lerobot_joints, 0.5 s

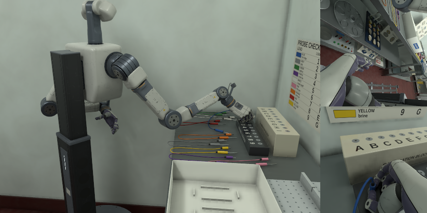R joints 32 16 11 76 -22 -70 83, 672 -511 45, 54 -2 -84, 3 -100 4, 2, tips 19 34 106, 19 57 108, 7 45 62, -10 43 55, -22 42 50. L joints -35 16 -11 125 79 -93 18, 97 28 14, -83 -56 -4, -51 73 45, 96, tips 15 12 123, 21 -106 124, 4 -106 125, -13 -107 122, -28 -104 102. Torso joints 770. Base. Camera -656 -1246 591, 64 70 -31, 74 -67 1
{"right_j1.pos": 31.6, "right_j2.pos": 16.0, "right_j3.pos": 11.1, "right_j4.pos": 76.1, "right_j5.pos": -22.3, "right_j6.pos": -70.4, "right_j7.pos": 83.2, "right_grip.pos": 2, "right_thumb_x.pos": 19.1, "right_thumb_y.pos": 34.3, "right_thumb_z.pos": 105.9, "right_index_x.pos": 19.1, "right_index_y.pos": 57.2, "right_index_z.pos": 108.0, "right_middle_x.pos": 6.7, "right_middle_y.pos": 44.9, "right_middle_z.pos": 62.3, "right_ring_x.pos": -10.2, "right_ring_y.pos": 42.9, "right_ring_z.pos": 55.5, "right_little_x.pos": -21.8, "right_little_y.pos": 41.8, "right_little_z.pos": 50.5, "left_j1.pos": -34.5, "left_j2.pos": 16.2, "left_j3.pos": -11.5, "left_j4.pos": 124.8, "left_j5.pos": 78.7, "left_j6.pos": -92.7, "left_j7.pos": 17.7, "left_grip.pos": 100, "left_thumb_x.pos": 15.0, "left_thumb_y.pos": 12.0, "left_thumb_z.pos": 123.1, "left_index_x.pos": 21.1, "left_index_y.pos": -105.6, "left_index_z.pos": 124.2, "left_middle_x.pos": 4.0, "left_middle_y.pos": -106.2, "left_middle_z.pos": 125.3, "left_ring_x.pos": -12.6, "left_ring_y.pos": -106.9, "left_ring_z.pos": 121.5, "left_little_x.pos": -28.2, "left_little_y.pos": -104.4, "left_little_z.pos": 102.2, "t1.pos": 769.9, "forward.pos": 0.0, "left.pos": 0.0, "turn_left.pos": 0.0}

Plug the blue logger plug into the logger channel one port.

{"right_j1.pos": 31.8, "right_j2.pos": 15.9, "right_j3.pos": 11.1, "right_j4.pos": 76.6, "right_j5.pos": -22.3, "right_j6.pos": -71.6, "right_j7.pos": 82.6, "right_grip.pos": 11, "right_thumb_x.pos": 18.9, "right_thumb_y.pos": 26.6, "right_thumb_z.pos": 106.7, "right_index_x.pos": 18.4, "right_index_y.pos": 64.9, "right_index_z.pos": 108.0, "right_middle_x.pos": 6.7, "right_middle_y.pos": 44.5, "right_middle_z.pos": 64.8, "right_ring_x.pos": -10.3, "right_ring_y.pos": 42.0, "right_ring_z.pos": 57.4, "right_little_x.pos": -21.6, "right_little_y.pos": 40.8, "right_little_z.pos": 52.5, "left_j1.pos": -34.6, "left_j2.pos": 16.2, "left_j3.pos": -11.4, "left_j4.pos": 124.9, "left_j5.pos": 78.7, "left_j6.pos": -92.7, "left_j7.pos": 17.7, "left_grip.pos": 100, "left_thumb_x.pos": 15.0, "left_thumb_y.pos": 12.0, "left_thumb_z.pos": 123.1, "left_index_x.pos": 21.1, "left_index_y.pos": -105.6, "left_index_z.pos": 124.2, "left_middle_x.pos": 4.0, "left_middle_y.pos": -106.2, "left_middle_z.pos": 125.3, "left_ring_x.pos": -12.6, "left_ring_y.pos": -106.9, "left_ring_z.pos": 121.5, "left_little_x.pos": -28.2, "left_little_y.pos": -104.3, "left_little_z.pos": 102.2, "t1.pos": 769.7, "forward.pos": -0.1, "left.pos": -0.2, "turn_left.pos": 0.0}
